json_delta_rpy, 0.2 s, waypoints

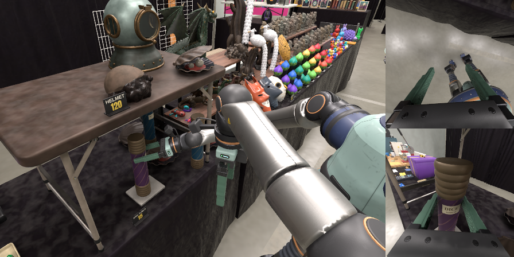R 663 -374 951, 97 4 -25, 3 -100 -3, 58. L 391 -35 1115, -1 0 -100, -43 -90 0, 80. Camera 501 352 1542, -6 -83 -55, -100 8 0

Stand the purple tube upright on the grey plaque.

{"right": {"position": {"x": -1.0, "y": 0.0, "z": -3.0}, "rotation": {"roll": 0.1, "pitch": 0.0, "yaw": 0.0}, "grip": 0.59}, "left": {"position": {"x": -0.2, "y": 0.1, "z": 0.2}}}
